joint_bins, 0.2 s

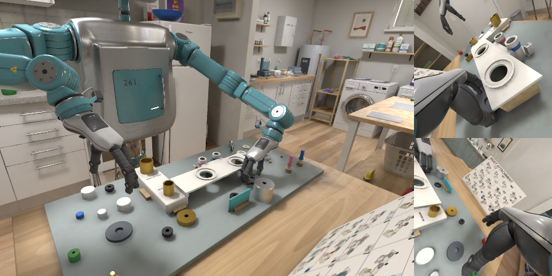R joints 80 70 -83 119 58 -56 42, 479 -282 167, 2 0 -100, 97 26 2, 96, tips 15 -12 123, 24 105 124, 6 106 125. L joints 65 20 -61 43 96 -72 -81, 562 148 28, 0 -1 -100, 0 100 -1, 57, tips 15 -10 124, 24 -82 126, 7 -81 125. Torso joints 373. Base. Camera 898 -439 436, -63 67 -39, 71 70 5

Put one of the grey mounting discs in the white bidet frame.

128 128 128 128 128 128 128 255 128 128 128 128 128 128 128 128 128 128 128 128 128 128 128 128 144 128 130 128 128 127 127 128 127 128 128 128 128 128
